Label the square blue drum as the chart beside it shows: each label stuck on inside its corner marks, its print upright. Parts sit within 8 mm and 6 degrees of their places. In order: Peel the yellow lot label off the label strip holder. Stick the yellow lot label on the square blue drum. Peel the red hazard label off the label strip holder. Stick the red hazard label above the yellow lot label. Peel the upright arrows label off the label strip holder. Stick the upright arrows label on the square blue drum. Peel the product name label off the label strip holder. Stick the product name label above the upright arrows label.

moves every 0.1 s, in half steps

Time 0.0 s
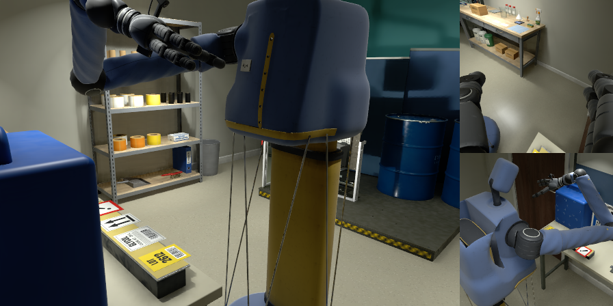C514 R486496435588540475475495403153t500408677i515590678m485590678e377509549

R504498500
B497501501
B491504502
B482508503
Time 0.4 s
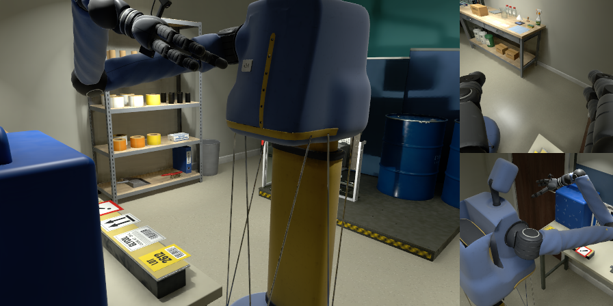C514 R489496435589539475475495403153t500408677i515590678m485590678e379509549

B473512505
B465515508
B457518509
B451521510
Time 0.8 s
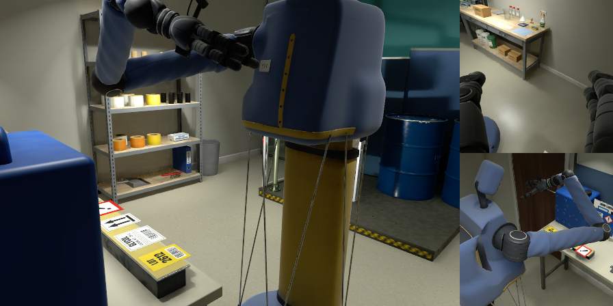C514 R511495439589540477477495403153t500408677i515590678m485590678e395509550

B445523511
B441524512
B439525513
B438526513
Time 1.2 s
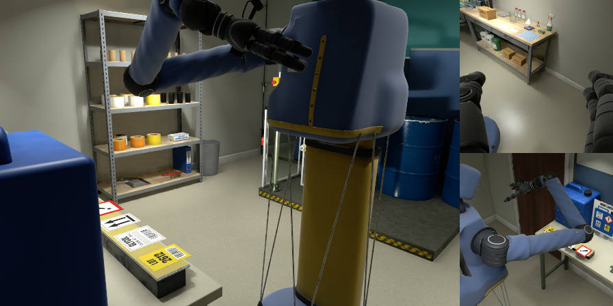C514 R543495445590540481481495402153t500408677i515590678m485590678e422509552

B438526512
B440526512
B444524512
B448522511
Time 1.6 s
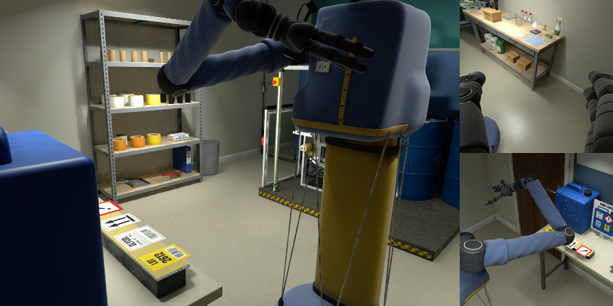C514 R574495452590540484485495401153t500408677i515590678m485590678e450509555

B454520509
B461517508
B469513507
B477509505
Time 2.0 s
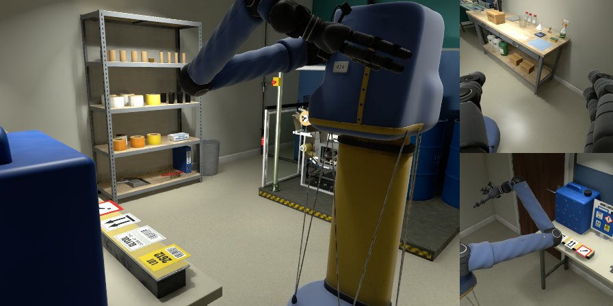C514 R594496457591540486487495401153t500408677i515590678m485590678e469509557

B487505502
hold
hold
hold
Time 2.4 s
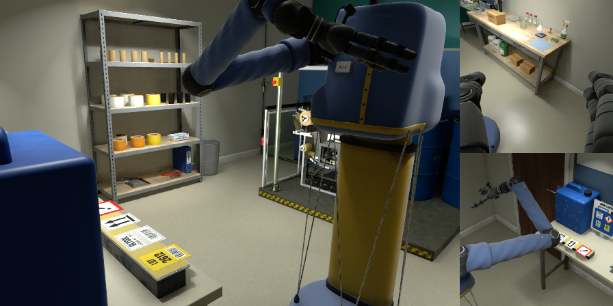C514 R595496458591539486487495401153t500408677i515590678m485590678e472509558

hold
hold
hold
hold
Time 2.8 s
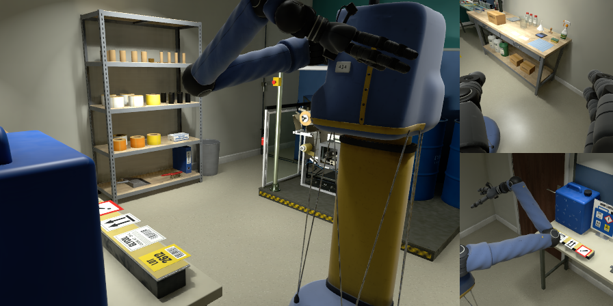C514 R596495458591540486487495401153t500408677i515590678m485590678e472509558

hold
hold
hold
R488516508481510494500t500506500i500494500m500494500
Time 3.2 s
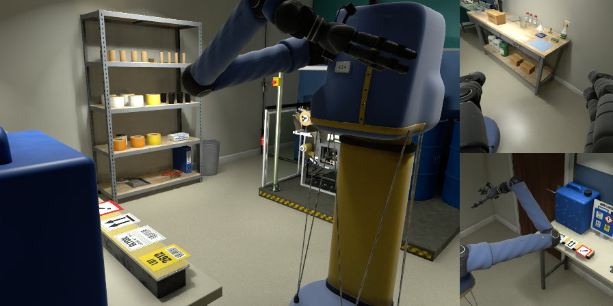C514 R595496458591539485486493401153t500408677i515590678m485590678e472509558

R470534518463520486500t500512500i500488500m500488500
R458538525457526483500t500511500i500489500m500489500
R460536526458528486500t500509499i500490499m500490499e490614638
R465536524459530489500t500507499i500490499m500490499e493594641
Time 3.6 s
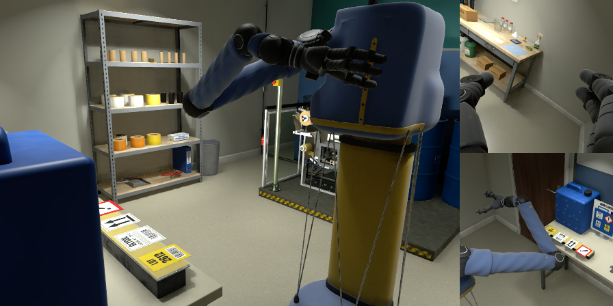C514 R586504463588521458466466412131t500422677i515575678m485575678e469532583

R469536521460532491500t500506500i500489500m500489500e504592639
R469536521462534497500t500506500i500488500m500488500e516590634
R468538523463536499500t500507500i500487500m500487500
R468538523466538503500t500508500i500488500m500488500
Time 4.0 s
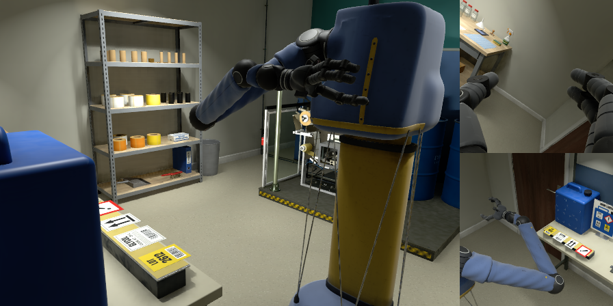C514 R578512467574504433446444437107t500431677i515560678m485560678e471551610

R467540520469540506500t500508500i500488500m500488500
R467542516472542509500t500508500i500488500m500488500
R466544513475544513500t500509500i500488500m500488500
R465546511478546515500t500509500i500488500m500488500
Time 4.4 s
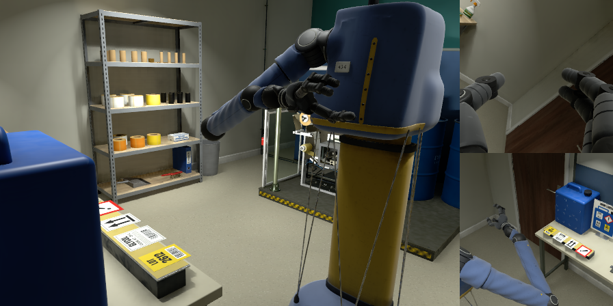C514 R569521470550495413437429468083t500441677i515546678m485546678e482567632

R463548510482548516500t500510500i500488500m500488500
R459550508486548518500t500510500i500488500m500488500
R457552508489548519500t500511500i500488500m500488500e593576562
R456554505494548519500t500512500i500488500m500488500
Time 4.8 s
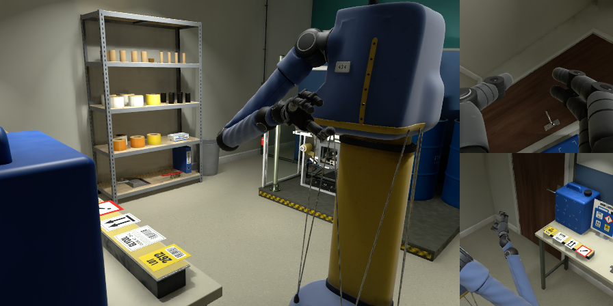C514 R558532472519491402442419496057t500453677i515532678m485532678e499583646

R457554503497546516500t500512500i500489500m500489500
R456552500500546515500t500512500i500495500m500495500
R451552498502546516500t500512500i500496500m500496500
R450552495504544515500t500512500
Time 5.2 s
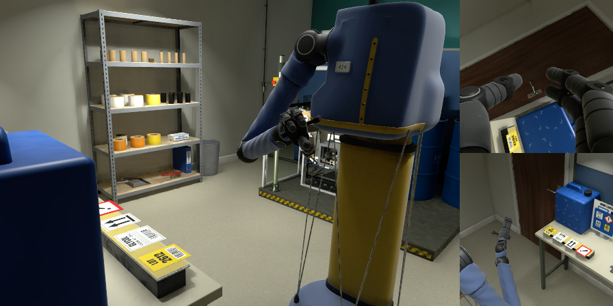C514 R547543472488492401454412512034t500468677i515524678m485524678e524599651

R446554494509544515500t500502499i500497499m500497499
R444556493511544516500t500508497i500492498m500492498
R443558490515544515500t500502500i500499500m500499500
R443558486518542514500t500509498i500496499m500496499
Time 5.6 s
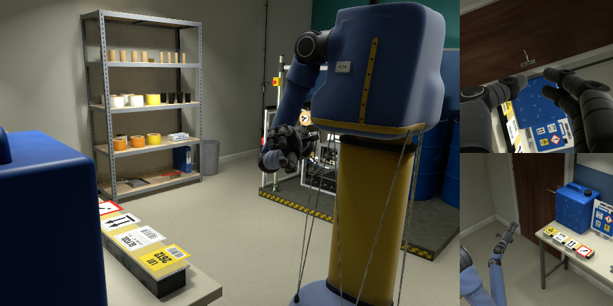C514 R533556471460498408469406515023t500475676i515520677m485520677e550610647

R440560482523538512500t500512497i500493498m500493498e594532434
R439562480526534509500t500499501i500501501m500501501
R436564476530530507500t500496502i500505501m500505501
R433566473533526504500t500494503
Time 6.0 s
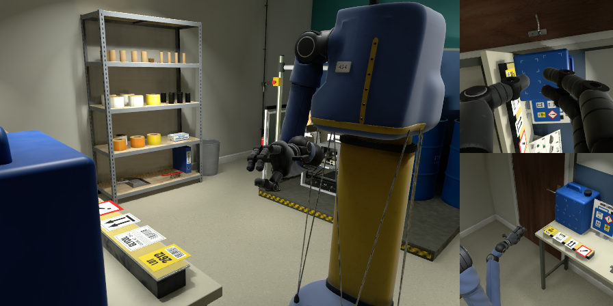C514 R518571467440512421478403502021t500477676i515520677m485520677e565615633

R431566472535520500500i500504501m500504501
R428564471534516497500
R424562473534514493500e493494416
R424560473533512488500e482490416
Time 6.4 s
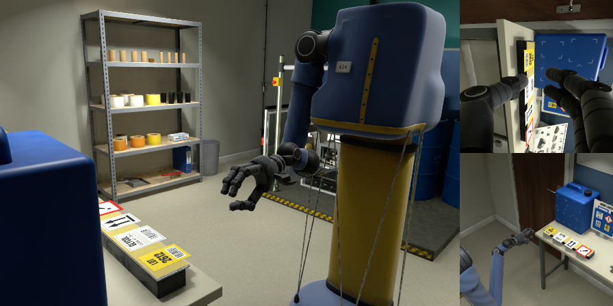C514 R501587461433533433474406480025t500476677i515523678m485523678e567615617

R443544481526508490500
R475518491513504495500
hold
hold
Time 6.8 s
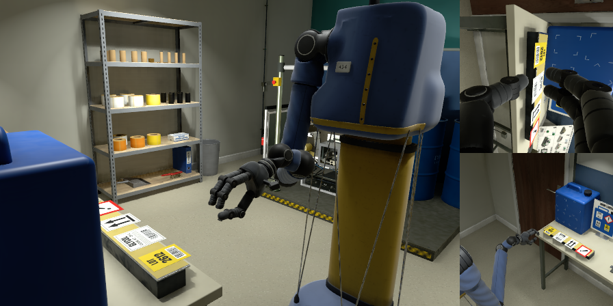C514 R496592460433540438470409473025t500476677i515523678m485523678e565614609

hold
hold
hold
hold
R504496500
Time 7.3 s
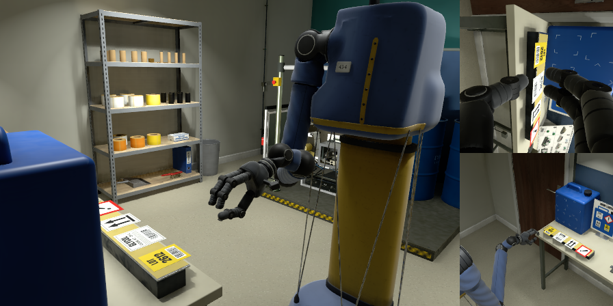C514 R496592460433541438470409473025t500476677i515523678m485523678e565614609

hold
hold
hold
R477516468503500497500
R453534438504502495500
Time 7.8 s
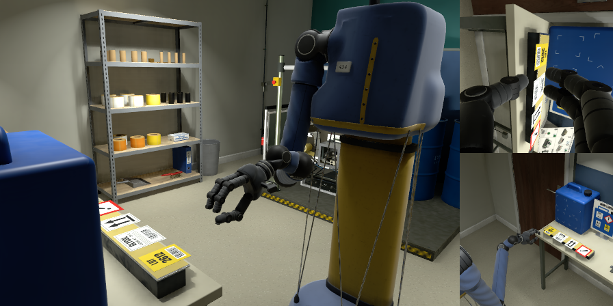C514 R492594455433542439469409471025t500476677i515523678m485523678e564614606

R444540428505502493500
R449540432505500493500
R455538443
R462536453501498498500
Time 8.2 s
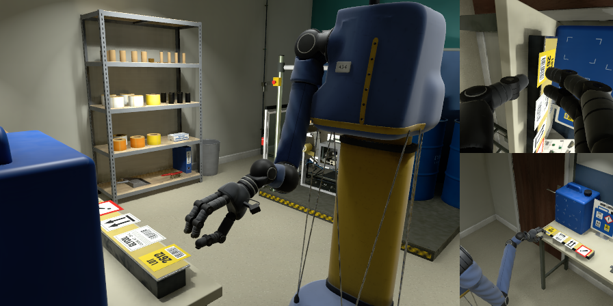C514 R480604441434546441465411469025t500476677i515523678m485523678e560610594

R467528461
R467518466e481488474
R469508471500500500500
R472498475
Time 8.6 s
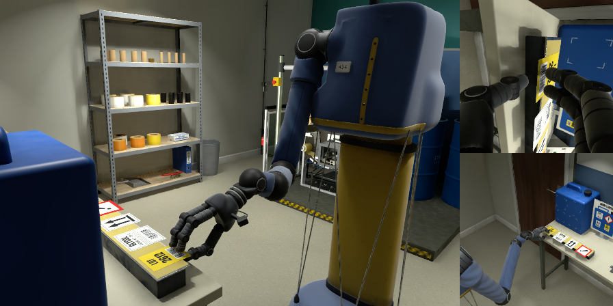C514 R473608434434547441465412469025t500476677i515523678m485523678e557608588

R487496485
R500496496
hold
hold
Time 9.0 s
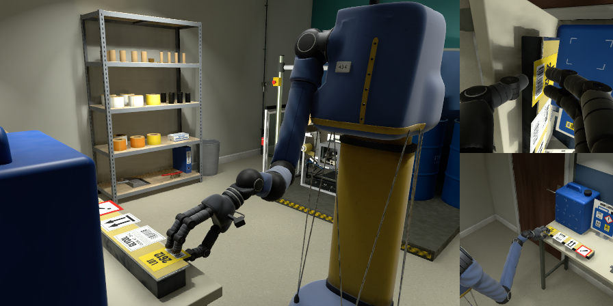C514 R472608432434547441465412469025t500476677i515523678m485523678e556607587

hold
hold
R498492499t500502499i500498499m500498499
R496486500500498500500t500505499i500496499m500496499
R498486499t500505500i500495500m500495500
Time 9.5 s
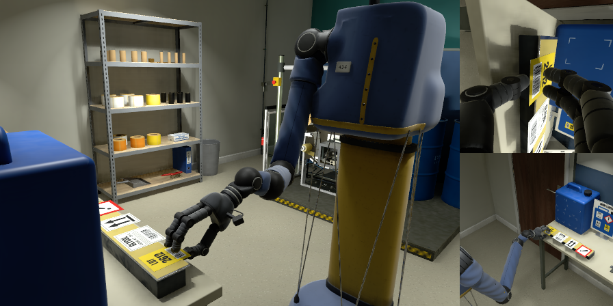C514 R471607432435547440465412468019t500479676i515521678m485521678e555607587

R500490500
R501490498t500504501i500496501m500496501
R503490499t500504500i500495500m500495500
Rt500505500i500495500m500495500
